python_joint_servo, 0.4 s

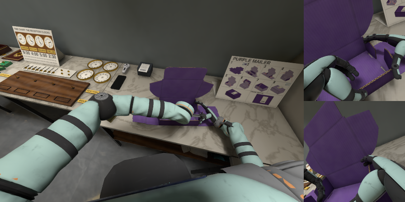R joints -15 31 13 94 140 -59 0, 365 -335 85, 27 95 -17, 96 -26 6, 81, tips 15 -32 89, 18 110 89, 3 111 91. L joints 82 -5 -87 80 63 -75 133, 332 -256 99, -22 -34 -91, -97 18 17, 31, tips 13 -17 105, 18 -61 105, 3 -61 105. Torso joints 294. Base. Head -10 49. Camera 103 -13 615, 59 -11 -80, -17 -99 1
right.servo_j([-0.268, 0.535, 0.220, 1.638, 2.442, -1.028, 0.008])
right.gripper.move(0.081)
right.move_thumb(0.015, -0.032, 0.089)
right.move_index(0.018, 0.110, 0.089)
right.move_middle(0.003, 0.111, 0.091)
left.servo_j([1.439, -0.085, -1.510, 1.395, 1.107, -1.316, 2.317])
left.gripper.move(0.031)
left.move_thumb(0.013, -0.017, 0.105)
left.move_index(0.018, -0.061, 0.105)
left.move_middle(0.003, -0.061, 0.105)
torso.move(0.294)
base.move(0.000, 0.000, 0.000)
head.move(-0.171, 0.858)

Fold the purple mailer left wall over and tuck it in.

right.servo_j([-0.251, 0.514, 0.225, 1.596, 2.470, -1.066, -0.025])
right.move_thumb(-0.005, -0.029, 0.087)
right.move_index(0.018, 0.110, 0.090)
right.move_middle(-0.001, 0.111, 0.091)
left.servo_j([1.438, 0.192, -1.550, 1.678, 1.010, -1.236, 2.377])
left.gripper.move(0.039)
left.move_thumb(0.012, -0.013, 0.105)
left.move_index(0.018, -0.066, 0.105)
left.move_middle(0.003, -0.066, 0.105)
